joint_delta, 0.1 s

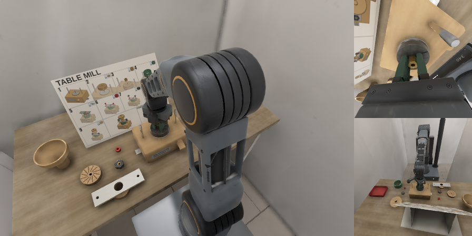R joints 5 7 124 0 48 48, 411 -27 122, 1 0 -100, -80 -61 -1, 19. Torso joints 488. Base. Camera 7 127 662, 56 -33 -76, -51 -86 0

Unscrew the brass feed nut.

R498501499495502236481 B500500500
